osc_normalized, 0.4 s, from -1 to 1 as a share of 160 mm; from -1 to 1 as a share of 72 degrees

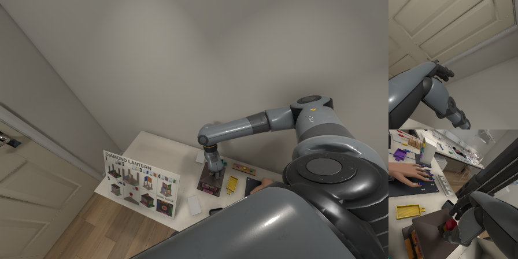R 331 -238 994, 0 0 -100, -99 14 0, 36, tips 17 20 124, 26 73 124, 6 73 124, -13 40 66. L 371 432 1447, 84 -53 5, -53 -81 25, 96, tips 17 13 122, 29 -106 123, 6 -107 125, -18 -107 121. Base. Head -23 51. Camera 121 -30 1666, 58 -25 -78, -40 -92 0

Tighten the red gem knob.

[0.032, -0.002, 0.001, -0.003, 0.003, 0.640, 0.26, 0.000, 0.000, 0.000, 0.000, 0.000, 0.000, 0.000, 0.000, 0.000, 0.000, 0.000, 0.000, 0.000, 0.000, 0.000, 0.000, 0.000, 0.000, -1.00, 0.000, 0.000, 0.000, 0.000, 0.000, 0.000, 0.000, 0.000, 0.000, 0.000, 0.000, 0.000, 0.000, 0.000, 0.000, 0.000, 0.000]
